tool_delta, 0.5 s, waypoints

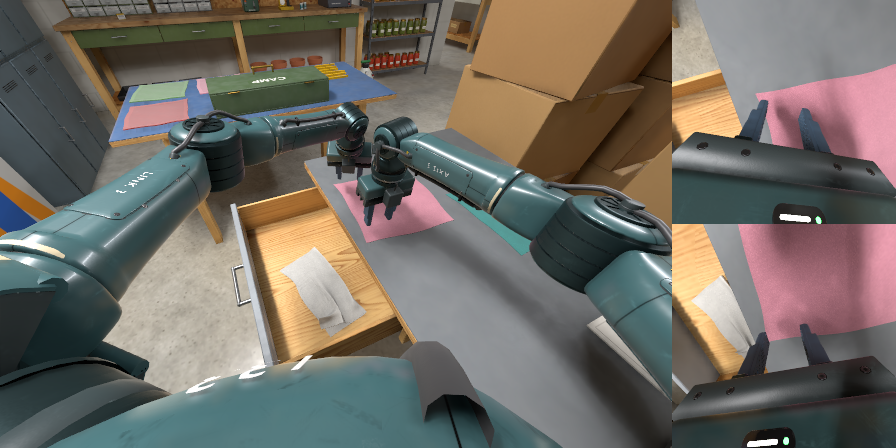R 101 426 439, -2 100 7, 93 -1 36, 44. L 38 429 613, 4 92 39, 100 0 -10, 44. Base. Head 18 46. Camera 1281, 0 72 70, 100 0 0

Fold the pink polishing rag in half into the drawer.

R492497542501500500497 L491493537499501500497 B500500500
